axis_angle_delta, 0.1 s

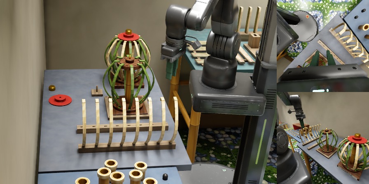R 287 273 1023, 2 -3 -100, 50 87 -2, 24. Base. Camera 410 1807 1742, 0 -89 -46, -100 -2 5

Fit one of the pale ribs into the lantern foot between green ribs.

position: -1.3 6.4 0.1; rotation: 0.00 0.00 -1.00 17.0
base: 0.0 0.0 0.0
